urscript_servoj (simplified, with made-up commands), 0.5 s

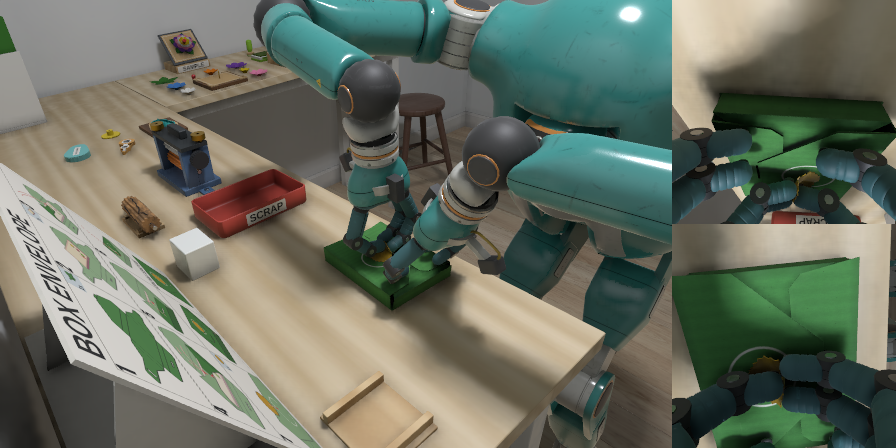R joints 121 58 -84 113 102 -82 -95, 443 -87 31, -8 1 -100, -99 10 8, 0, tips 0 -9 129, 12 6 130, -12 5 130. L joints 106 55 -70 114 -85 61 77, 437 -31 30, -6 -50 -86, 100 -7 -2, 40, tips 0 29 130, 12 -28 130, -12 -28 131. Torso joints 349. Base. Camera 844 329 436, -52 -68 -53, -77 64 -7
right: servoj([2.1140, 1.0166, -1.4624, 1.9651, 1.7782, -1.4332, -1.6500])
right: rq_move(255)
right: set_thumb([0.000, -0.009, 0.129])
right: set_index([0.012, 0.006, 0.130])
right: set_middle([-0.012, 0.005, 0.130])
left: servoj([1.8486, 0.9574, -1.2200, 1.9959, -1.4767, 1.0655, 1.3510])
left: rq_move(175)
left: set_thumb([0.000, 0.029, 0.130])
left: set_index([0.012, -0.028, 0.130])
left: set_middle([-0.012, -0.028, 0.131])
set_torso([0.349])
set_base([0.000, 0.000, 0.0000])

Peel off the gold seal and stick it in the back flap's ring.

right: servoj([2.1101, 1.0106, -1.4611, 1.9368, 1.7780, -1.4379, -1.6723])
right: set_thumb([0.000, -0.007, 0.128])
right: set_index([0.012, 0.004, 0.130])
right: set_middle([-0.012, 0.003, 0.128])
left: servoj([1.8458, 0.9571, -1.2213, 1.9950, -1.4804, 1.0629, 1.3482])
left: rq_move(174)
left: set_index([0.012, -0.028, 0.131])
